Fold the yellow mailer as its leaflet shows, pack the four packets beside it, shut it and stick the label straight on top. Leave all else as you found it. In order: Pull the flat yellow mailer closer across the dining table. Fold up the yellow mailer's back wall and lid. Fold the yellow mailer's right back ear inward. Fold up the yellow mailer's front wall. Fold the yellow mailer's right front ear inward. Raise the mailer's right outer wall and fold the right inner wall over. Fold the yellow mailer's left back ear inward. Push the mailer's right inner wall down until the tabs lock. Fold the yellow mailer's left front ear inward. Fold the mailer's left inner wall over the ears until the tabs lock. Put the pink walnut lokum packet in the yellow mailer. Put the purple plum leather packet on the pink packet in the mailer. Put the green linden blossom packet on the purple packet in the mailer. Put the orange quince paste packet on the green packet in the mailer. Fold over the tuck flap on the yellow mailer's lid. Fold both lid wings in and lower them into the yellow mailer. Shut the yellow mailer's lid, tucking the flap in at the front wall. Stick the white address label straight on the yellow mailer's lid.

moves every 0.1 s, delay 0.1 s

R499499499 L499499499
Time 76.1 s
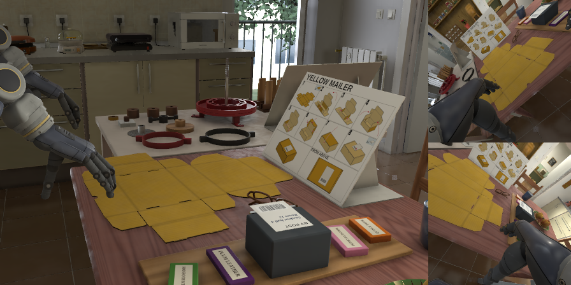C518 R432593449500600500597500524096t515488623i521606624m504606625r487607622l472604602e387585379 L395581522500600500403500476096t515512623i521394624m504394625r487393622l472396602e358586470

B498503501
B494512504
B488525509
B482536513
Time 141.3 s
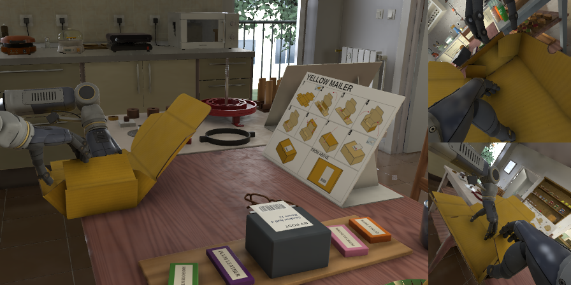C518 R413595484523593530556462574078t515504624i520598624m504595625r487590622l472592608e332584400 L425620522502600498449503586095t515509623i521399625m504399625r487399622l472400605e340576531

R490507495502506499500t500495500i501494502m501504500r500505500l500504498e488493481
R490507496502506498500i501492502
R490507496502505498500t500495500i501492503m500504500r500505500l500505498
R491506496502505498500i500490503m499502500l499505498 Lt494493501
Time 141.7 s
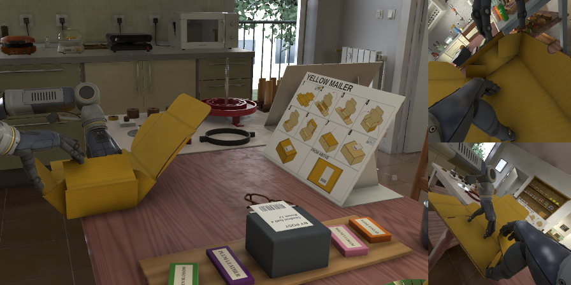C518 R409597483529590532561457567087t515498624i521602624m505599625r487595622l473594607e327581393 L425620522502600498449503586095t515509623i521399625m504399625r487399622l472400605e340576531

R492507496502506498500t500495500i500491503m499502500r501505500l499506497
R493507496502506497500l499504498
R494506497502504498500i500488503
R496505498t500499500m500499500
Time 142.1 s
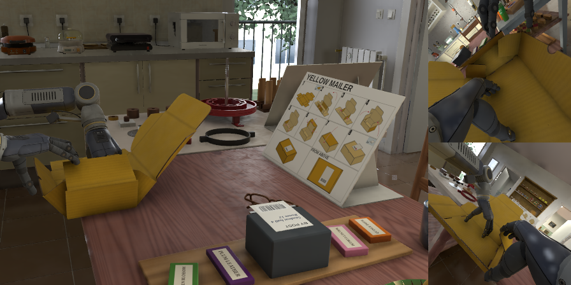C518 R407598482536587533564451559096t515493624i521606624m504602625r488601622l473598605e321578391 L424620522502600498449503586095t515509623i521399625m504399625r487399622l472400605e340576531

Ri500486504m500499500
Ri500487503 Lt494494501
hold
Ri499491502
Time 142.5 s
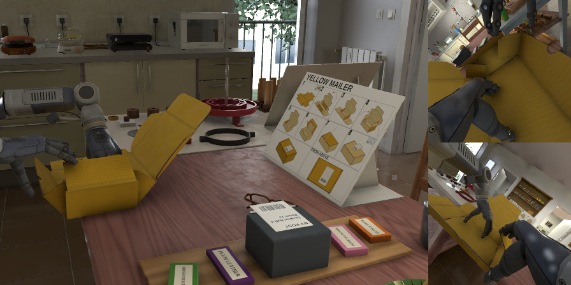C518 R406598482537586534564450558093t515492624i522599626m504601625r488601622l472599605e321578391 L424620522502600498449503586095t515509624i521399625m504399625r487399622l472400605e340576531

R499505499500501500500t500499500i499494502m500502501r500502500l500503499
R498507498502502497500i499495501m500502500 Lm503512502
R500509499504502495500t500499500i499495501
R504511501507501493500i499497501
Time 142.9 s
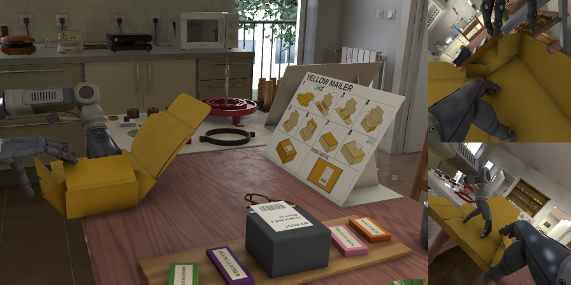C518 R406599482541584536563446556094t515491624i521598626m504603625r488603622l472602604e317576391 L424620522502600498449503586095t515509624i521399625m504399625r487399622l472400605e340576531

R509510503505501495500i500498501
R513506504499501500500i500499500
R518500506495502505500i499502499
R520498507493503508500i498506498 Lm502510501
